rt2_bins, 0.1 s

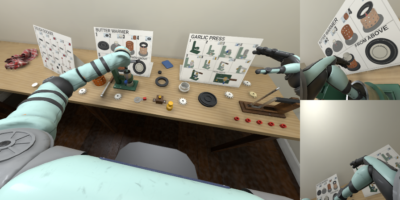R 410 -261 1270, 26 96 -10, 96 -25 11, 81, tips 13 -10 103, 18 89 104, 3 90 105. L 592 283 1015, 11 7 -99, -81 -58 -13, 81, tips 12 10 103, 18 -89 104, 3 -90 105. Base. Camera 86 13 1457, 55 11 -83, 19 -98 -1

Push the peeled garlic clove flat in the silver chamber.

0 128 128 128 128 128 128 0 128 128 128 128 128 128 128 128 128 127 128 138 128 128 128 0 128 128 128 128 128 128 128 128 128 128 128 128
